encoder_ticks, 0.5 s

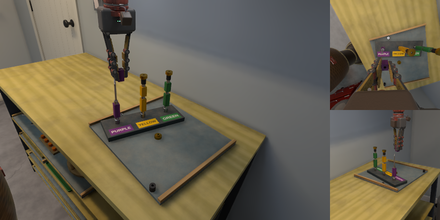R joints 16 2 40 89 0 48 -77, 543 -142 250, 0 -1 -100, 88 -48 0, 19. Torso joints 322. Base. Camera 107 -547 496, 74 40 -54, 51 -85 8
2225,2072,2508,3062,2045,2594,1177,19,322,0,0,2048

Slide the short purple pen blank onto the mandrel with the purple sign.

2187,2075,2509,3063,2051,2590,1219,14,322,0,0,2048
